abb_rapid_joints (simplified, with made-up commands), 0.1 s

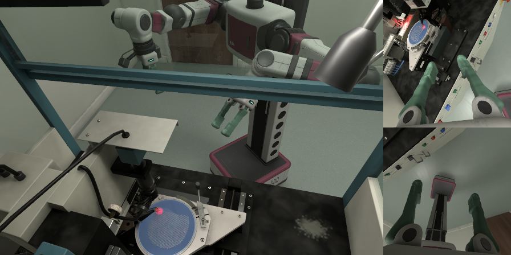R joints 102 -1 20 -158 115 -151, 526 53 1102, 0 0 -100, 0 -100 0, 100. L joints 16 92 135 -123 73 44, 426 331 1051, 78 13 -62, -5 -96 -27, 45. Torso joints 721. Camera 707 760 1563, -28 -66 -70, -87 48 -10
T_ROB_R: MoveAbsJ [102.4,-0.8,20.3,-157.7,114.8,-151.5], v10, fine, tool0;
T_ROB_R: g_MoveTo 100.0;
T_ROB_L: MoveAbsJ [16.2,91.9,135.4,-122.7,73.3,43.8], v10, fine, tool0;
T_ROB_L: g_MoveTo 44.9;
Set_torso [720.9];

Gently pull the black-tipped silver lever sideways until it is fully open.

T_ROB_L: MoveAbsJ [8.1,83.8,130.4,-136.6,65.8,46.1], v600, fine, tool0;
T_ROB_L: g_MoveTo 42.0;
